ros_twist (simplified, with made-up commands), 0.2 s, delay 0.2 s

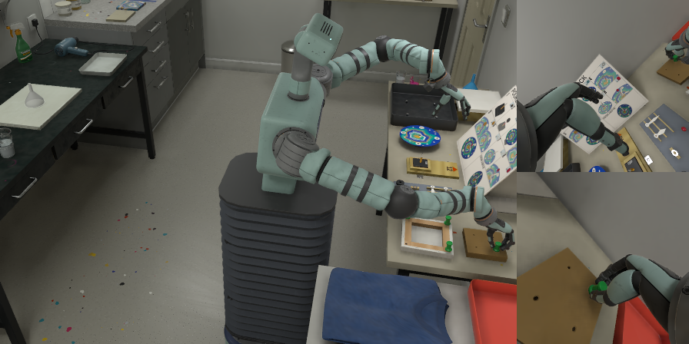R 683 -125 889, 8 -5 -100, 100 -1 8, 13, tips 13 27 105, 18 52 106, 3 53 105. L 512 176 1166, 0 0 -100, -100 0 0, 81, tips 13 10 103, 18 -89 104, 3 -90 105. Base. Camera 193 -1427 2005, -16 80 -58, 98 20 0

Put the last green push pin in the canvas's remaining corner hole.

right_twist: {linear: {x: 0.003, y: -0.003, z: 0.007}, angular: {x: 0.00, y: 0.00, z: 0.00}}
right_gripper: {position: 0.000}
right_thumb: {thumb_x: 0.000, thumb_y: -0.014, thumb_z: -0.005}
right_index: {index_x: 0.000, index_y: 0.013, index_z: -0.004}
right_middle: {middle_x: 0.000, middle_y: -0.015, middle_z: 0.000}
left_twist: {linear: {x: 0.000, y: 0.000, z: 0.000}, angular: {x: 0.00, y: 0.00, z: 0.00}}
left_gripper: {position: 0.081}
left_thumb: {thumb_x: 0.000, thumb_y: 0.000, thumb_z: 0.000}
left_index: {index_x: 0.000, index_y: 0.000, index_z: 0.000}
left_middle: {middle_x: 0.000, middle_y: 0.000, middle_z: 0.000}
cmd_vel: {linear: {x: 0.000, y: 0.000}, angular: {z: 0.00}}
